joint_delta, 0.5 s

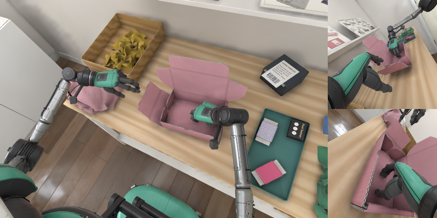R joints 46 23 -36 78 67 -73 -65, 557 -81 18, 15 1 -99, 6 100 2, 45, tips 15 17 124, 23 77 125, 6 77 125, -10 40 66, -21 39 60. L joints 22 42 -4 95 102 -71 -64, 513 220 137, 21 -47 -86, -33 80 -51, 81, tips 15 0 126, 23 -98 127, 6 -93 125, -10 -40 66, -21 -39 59. Torso joints 231. Base. Camera 273 -211 776, 31 36 -88, 46 -87 -19

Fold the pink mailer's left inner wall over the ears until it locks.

R494495501481505510483484t500508499i500497500m500496500r500500497l500501498 L493494500461504488457483t500492499i501513499m500509500r500500500l500500501 B500500500
